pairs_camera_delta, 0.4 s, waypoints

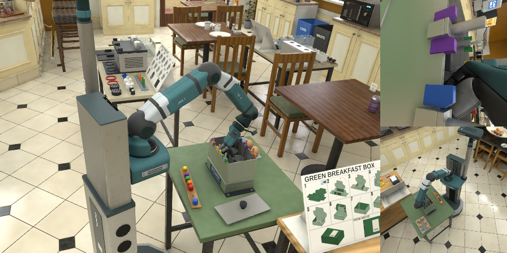R 144 119 1614, -54 59 60, -39 45 -80, 19, tips 15 23 125, 15 69 125, 6 45 63. Base. Camera 1033, 5 -86 -51

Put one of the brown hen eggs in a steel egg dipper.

position x=+0 y=+1 z=+0 rotation rx=-0.1 ry=-0.1 rz=-0.1 grip=+6 thumb thumb_x=+0 thumb_y=-5 thumb_z=+0 index index_x=+0 index_y=+5 index_z=+0 middle middle_x=+0 middle_y=-1 middle_z=+1 | base forward=+0 left=+0 turn_left=+0.0
